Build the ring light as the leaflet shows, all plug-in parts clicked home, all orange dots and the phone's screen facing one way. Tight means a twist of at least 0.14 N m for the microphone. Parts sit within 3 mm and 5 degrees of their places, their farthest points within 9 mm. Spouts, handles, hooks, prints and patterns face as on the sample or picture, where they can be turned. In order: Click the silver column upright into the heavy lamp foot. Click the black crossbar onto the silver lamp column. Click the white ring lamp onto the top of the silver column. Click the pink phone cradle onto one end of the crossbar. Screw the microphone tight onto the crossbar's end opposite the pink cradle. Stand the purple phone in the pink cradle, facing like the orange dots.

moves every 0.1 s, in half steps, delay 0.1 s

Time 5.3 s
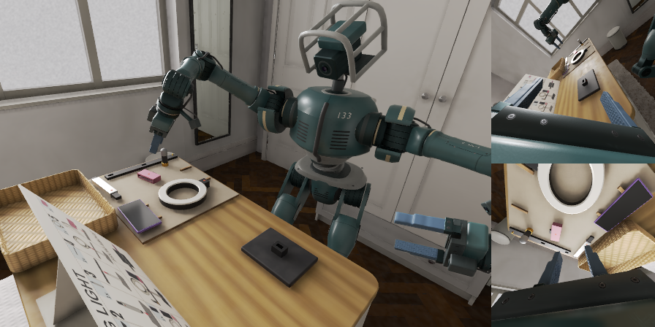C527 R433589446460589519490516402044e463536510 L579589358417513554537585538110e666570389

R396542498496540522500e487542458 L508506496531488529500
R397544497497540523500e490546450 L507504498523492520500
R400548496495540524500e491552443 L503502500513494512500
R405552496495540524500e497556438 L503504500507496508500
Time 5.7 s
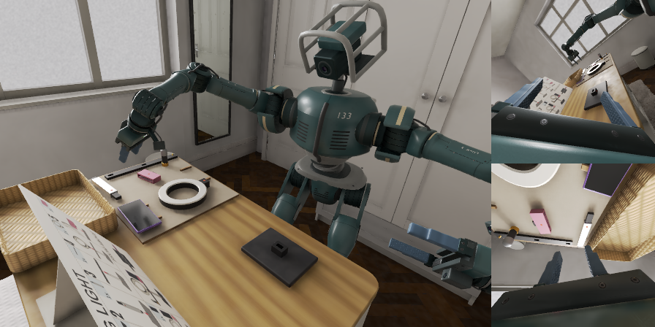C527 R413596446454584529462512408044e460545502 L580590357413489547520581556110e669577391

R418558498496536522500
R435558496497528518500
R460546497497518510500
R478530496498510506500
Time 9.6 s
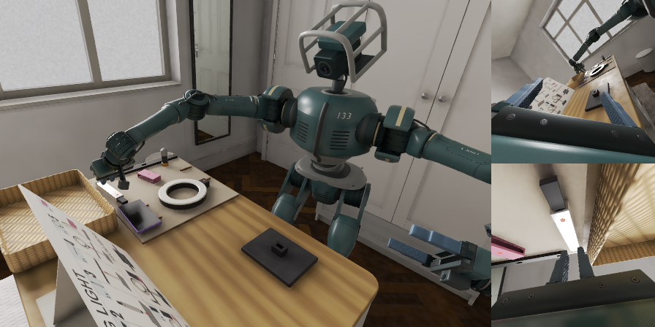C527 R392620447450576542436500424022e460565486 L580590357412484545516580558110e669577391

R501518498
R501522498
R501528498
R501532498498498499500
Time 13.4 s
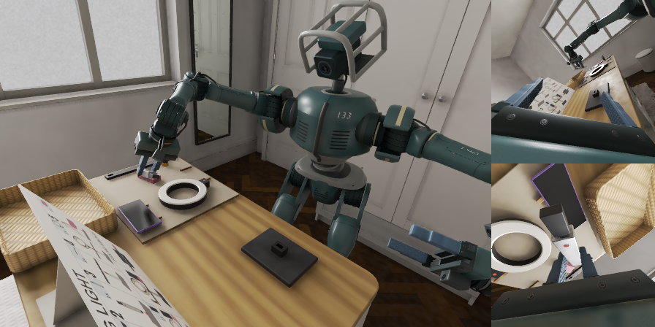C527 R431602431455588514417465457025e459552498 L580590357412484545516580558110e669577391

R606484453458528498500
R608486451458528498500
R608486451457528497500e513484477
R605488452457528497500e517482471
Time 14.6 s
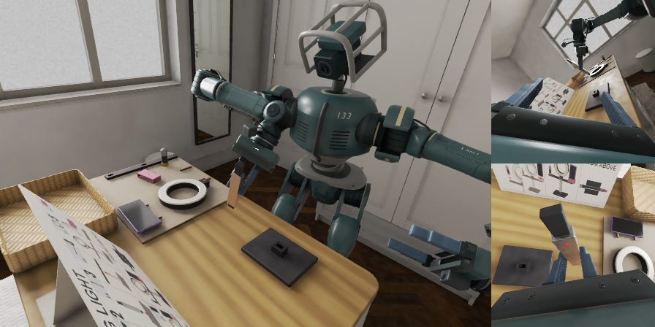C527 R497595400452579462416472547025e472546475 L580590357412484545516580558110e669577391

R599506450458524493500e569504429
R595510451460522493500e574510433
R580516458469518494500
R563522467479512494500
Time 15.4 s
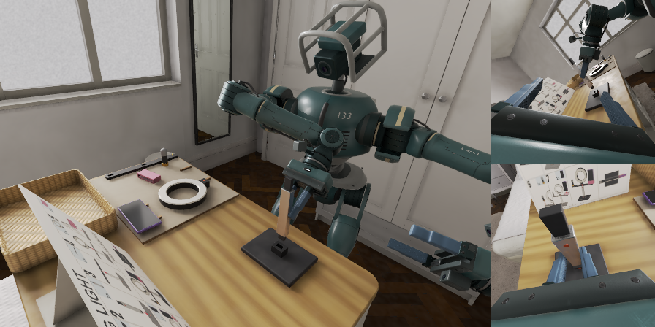C527 R527601384446564446429500571025e495550453 L580591357412484545516580558110e669577391

R500506500
hold
hold
R500500500
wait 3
R498502499
R497506498
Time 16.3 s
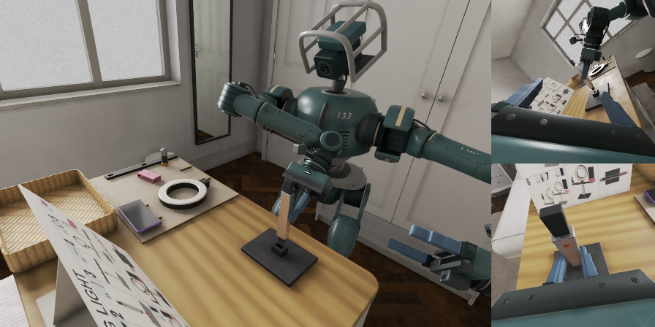C527 R527602384446564446429500571025e495550453 L580591357412484545516580558110e669577391

R494510495498502499500
R494512495
R497512498
R498512499
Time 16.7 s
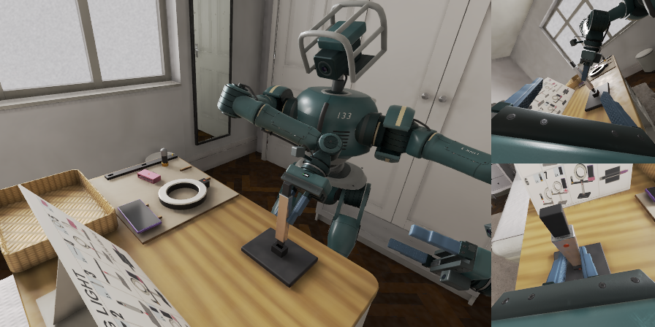C527 R526604383446564446430501571025e495552453 L580591357412484545516580558110e669577391

R500516500
R500520500
R500526500
R500530500
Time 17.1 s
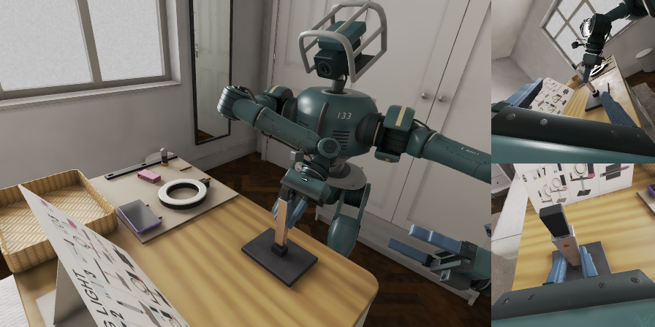C527 R526607383446564446430501571025e495553452 L580590357412484545516580558110e669577391

R500532500
R500540500
R498546499
R499550502
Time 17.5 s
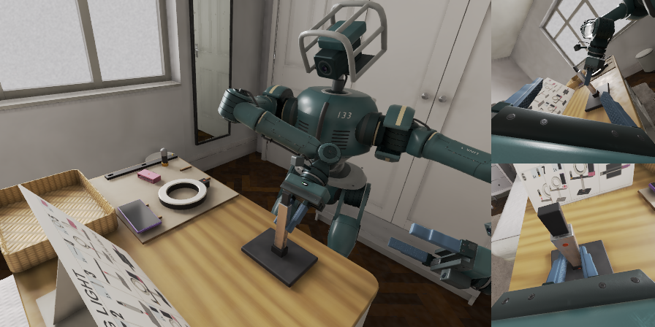C527 R526610383445562445430501571025e496555451 L581590357412484545516580558110e669577391

R499546502
R499538502
R499522502
R499508502
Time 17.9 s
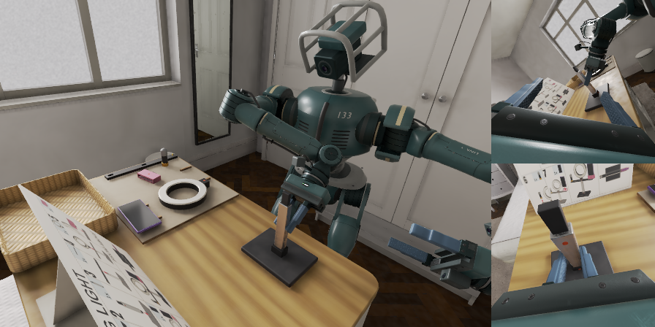C527 R526610383443560444430501572025e496555451 L581590357412484545516580558110e669577391

R499500502
R499496502
R499494502
hold
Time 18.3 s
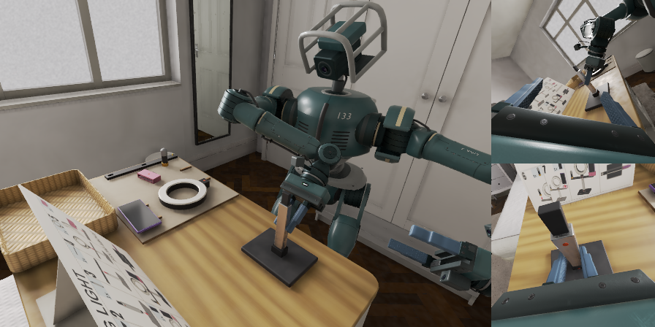C527 R526610383445562445429500571025e496555451 L580591357412484545516580558110e669578391

hold
R499496502
R499500502501500496521
hold
hold
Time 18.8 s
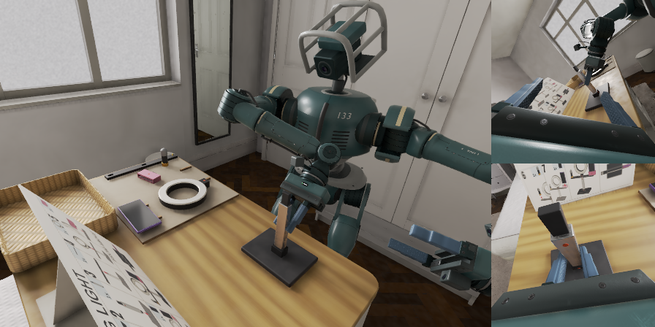C527 R526610383445563445429500571031e495555452 L580590357412484545516580558110e669577391

hold
hold
hold
R503494502
R508488509
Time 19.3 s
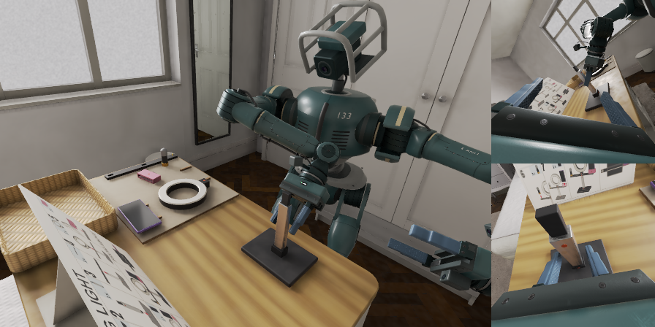C527 R526610383446564445429501571046e495555452 L580590357412484545516580558110e669577391

R517480518
R522472527
R517468538
R505466549504502498500e489468517
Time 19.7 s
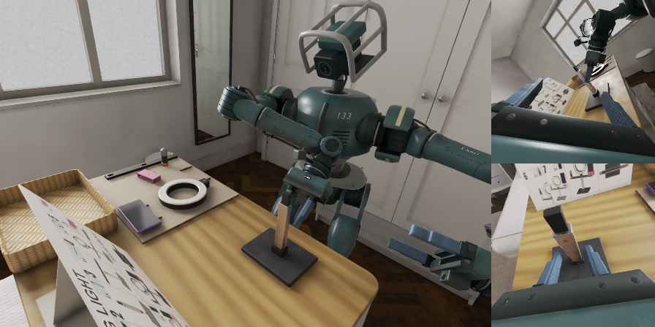C527 R529606386446564445429501571046e495553452 L580590357412484545516580558110e669577391

R480470563506502495500
R458474571509500492504
R436484577511500488500
R424490580511500488500
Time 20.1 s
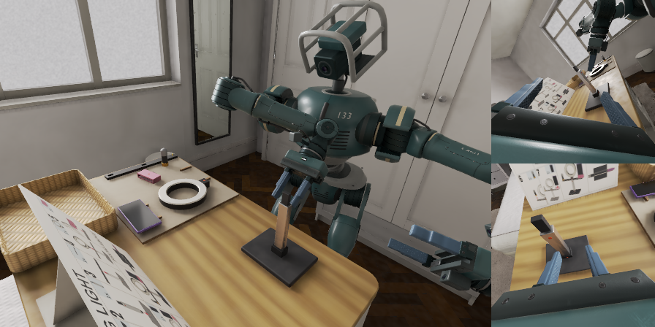C527 R527600396448567447430501571046e488547459 L580590357412484545516580558110e669577391

R417496580513500490500
R413498577514500488500
R411500573514502488500e421512611
R413502572514502488500e433516615
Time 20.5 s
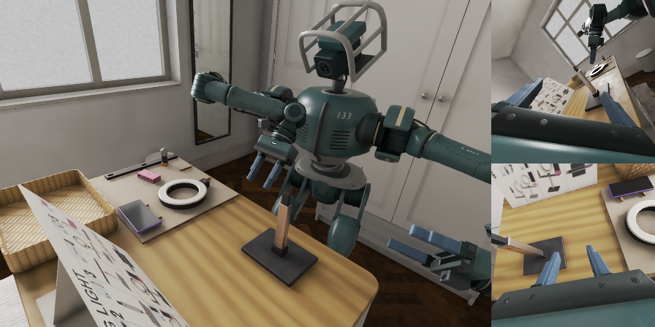C527 R509598415455576454429501571050e470548477 L580591357412484545516580558110e669577391

R413504572514500488500e444522620
R410506572514500488500e451532626
R410506572511500488500e466534627
R411506571511500488500e478538624
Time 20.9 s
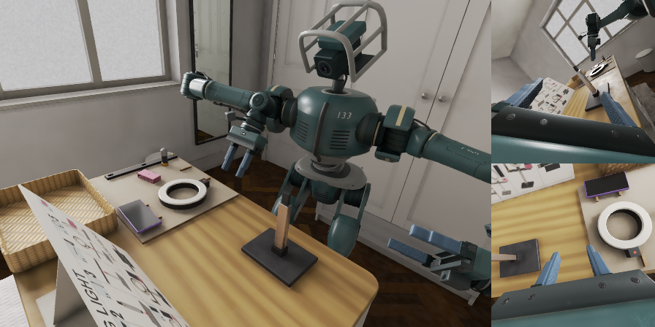C527 R494599428461583461430501571050e457553502 L580590357412484545516580558110e669577391

R409508569513500490500e489536620
R409510569514502488500
R409510569514502488500
R408510568513500490500
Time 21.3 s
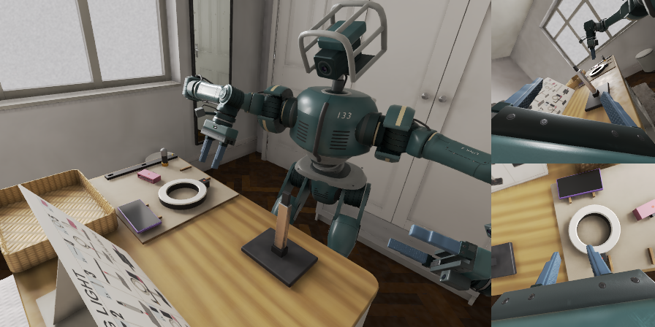C527 R473600445470590469430501571050e454561528 L580591357412484545516580558110e669577391

R409510567513500490500
R409512567514500488500
R409514567514500488500
R409514567513500490500
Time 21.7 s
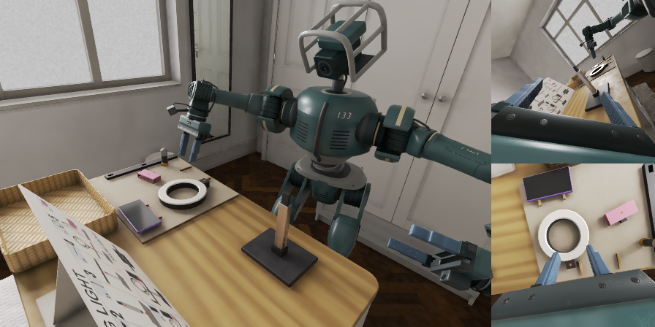C527 R454603459479595478430501571050e457568544 L580590357412484545516580558110e669577391

R409516567511500488500
R409518567513500490500
R410520565513500490500
R410522565513500490500
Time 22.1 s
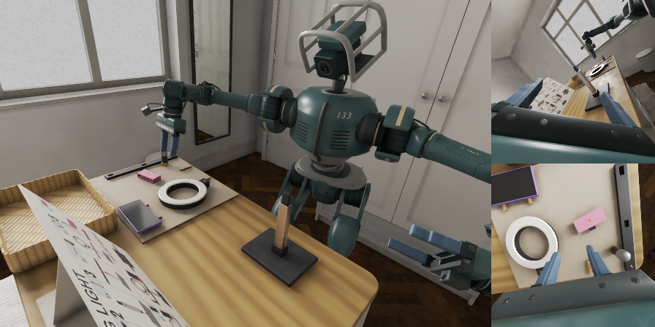C527 R435606473487598486430501571050e460571551 L580590357412484545516580558110e669577391

R412526563513500490500
R413532562513500490500
R422536553512500491500
R434540543509500492500
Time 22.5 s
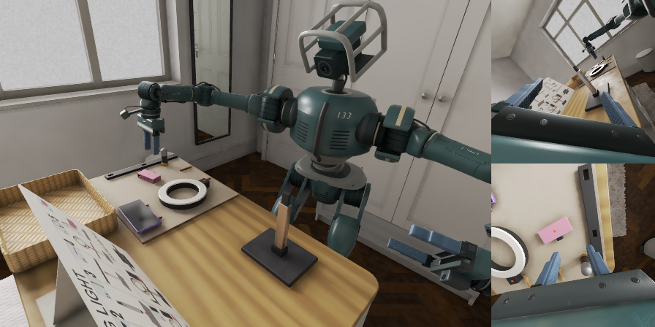C527 R416612487496600495430501571050e460572551 L580590357412484545516580558110e669577391

R455536529506500495500
R473528515
R490516507
R497506500
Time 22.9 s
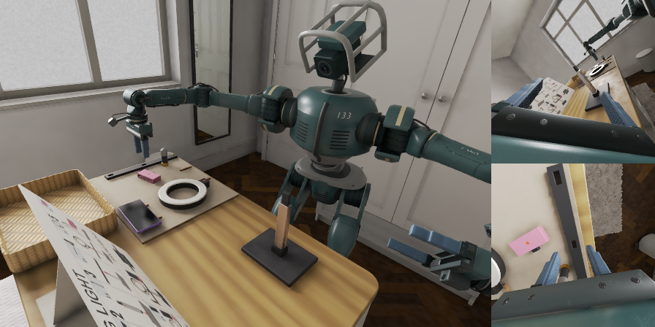C527 R406619494500600499430501571050e458572547 L580591357412484545516580558110e669577391

hold
hold
hold
R503510500
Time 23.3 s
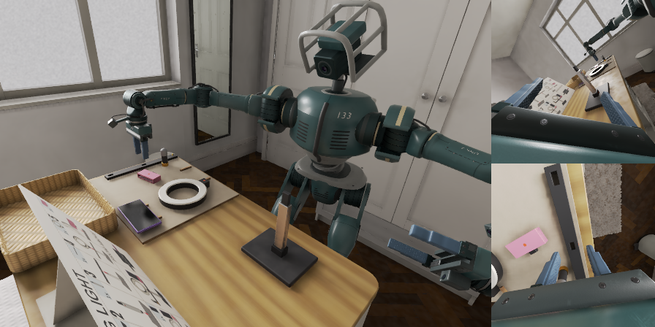C527 R406620494500600499430500571050e458572548 L580590357412484545516580558110e669577391

R504520501501500498500
R504534501
R503540500503500500500
R503540500
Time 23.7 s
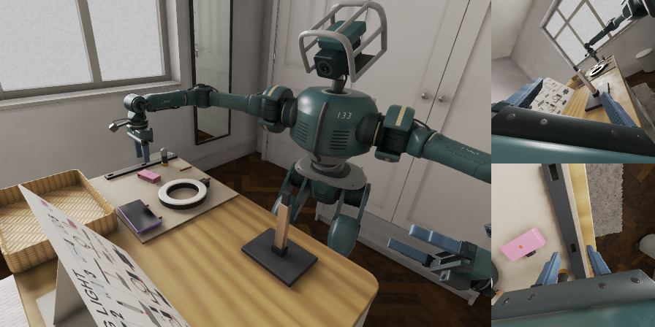C527 R407623494500600500430500571050e459573548 L580590357412484545516580558110e669577391

R501534498
R500524500
R500516500
hold
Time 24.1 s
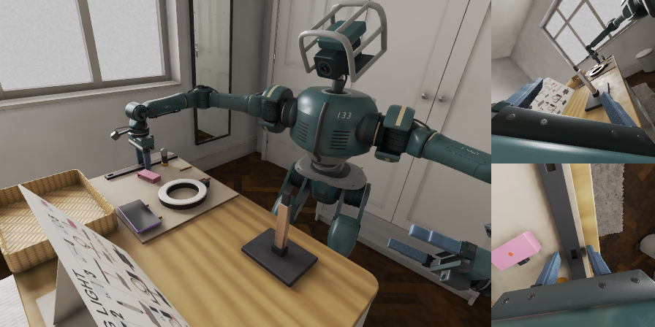C527 R407631494500600501430499571050e459574548 L580590357412484545516580558110e669577391

hold
hold
R500502500500500500465
hold
hold
